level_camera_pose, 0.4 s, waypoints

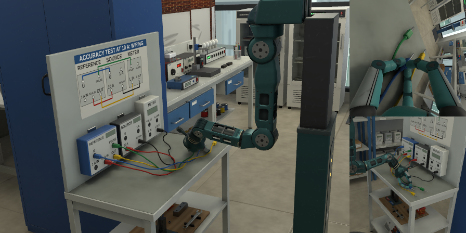R 93 716 1790, 31 54 78, 91 -42 -7, 6, tips 0 -15 151, 4 2 146, -13 7 150. Base. Camera 1535, -1 30 95, 100 5 0
R523679698531554578591458493006t500500500i500500500m500500500 B500500500

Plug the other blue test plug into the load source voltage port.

R523679698531555578591458493005t500525484i503502503m531482475
